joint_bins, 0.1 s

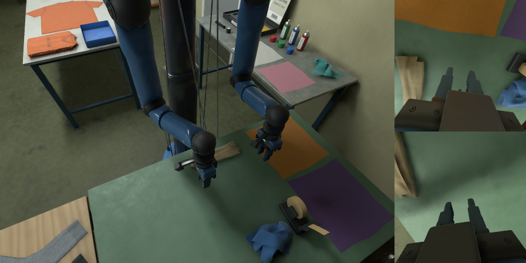R joints -15 -2 113 -1 -106 -76, 422 -132 275, 9 0 -100, 100 1 9, 31. L joints -12 -3 114 -1 -106 102, 420 150 275, 9 0 -100, 100 1 9, 30. Torso joints 800. Base. Camera 720 -311 1007, -56 27 -78, 42 91 2

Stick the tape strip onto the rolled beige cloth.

128 127 129 128 128 128 84 127 128 129 128 128 129 81 128 140 128 128
